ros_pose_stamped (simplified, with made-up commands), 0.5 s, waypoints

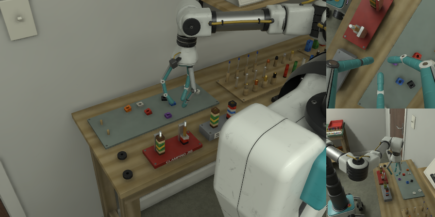R 539 -278 97, -1 11 -99, 99 -12 -3, 35, tips 0 -24 199, 21 12 199, -21 12 200. Camera -102 308 748, 61 -49 -62, -63 -78 -1
pose: {position: {x: 0.5392, y: -0.2782, z: 0.0972}, orientation: {x: -0.749, y: -0.661, z: -0.032, w: 0.047}}
gripper: {position: 0.0349}
thumb: {thumb_x: 0.0000, thumb_y: -0.0237, thumb_z: 0.1991}
index: {index_x: 0.0211, index_y: 0.0118, index_z: 0.1995}
middle: {middle_x: -0.0206, middle_y: 0.0117, middle_z: 0.1996}

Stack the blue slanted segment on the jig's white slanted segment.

pose: {position: {x: 0.6363, y: -0.3316, z: 0.0449}, orientation: {x: -0.757, y: -0.654, z: 0.005, w: 0.006}}
gripper: {position: 0.0353}
index: {index_x: 0.0212, index_y: 0.0122, index_z: 0.1995}
middle: {middle_x: -0.0213, middle_y: 0.0120, middle_z: 0.1997}
